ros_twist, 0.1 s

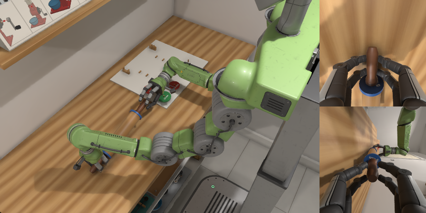R 517 43 95, 1 98 -21, -3 21 98, 23, tips 18 -19 147, 18 20 147, -18 19 147, -18 -20 147. L 523 385 23, 1 -18 -98, 100 -1 2, 20, tips 18 16 146, 18 -20 145, -18 -19 146, -18 15 145. Base. Camera -80 832 1171, 36 -56 -74, -83 -55 1

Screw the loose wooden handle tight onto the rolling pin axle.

right_twist: {linear: {x: 0.004, y: 0.000, z: -0.003}, angular: {x: -0.02, y: -2.11, z: 0.47}}
right_gripper: {position: 0.023}
right_thumb: {thumb_x: 0.000, thumb_y: 0.000, thumb_z: 0.000}
right_index: {index_x: 0.000, index_y: 0.000, index_z: 0.000}
right_middle: {middle_x: 0.000, middle_y: 0.000, middle_z: 0.000}
right_ring: {ring_x: 0.000, ring_y: 0.000, ring_z: 0.000}
left_twist: {linear: {x: 0.000, y: 0.000, z: 0.000}, angular: {x: 0.00, y: 0.00, z: 0.00}}
left_gripper: {position: 0.005}
left_thumb: {thumb_x: 0.000, thumb_y: 0.000, thumb_z: 0.000}
left_index: {index_x: 0.000, index_y: 0.000, index_z: 0.000}
left_middle: {middle_x: 0.000, middle_y: 0.000, middle_z: 0.000}
left_ring: {ring_x: 0.000, ring_y: 0.000, ring_z: 0.000}
cmd_vel: {linear: {x: 0.000, y: 0.000}, angular: {z: 0.00}}
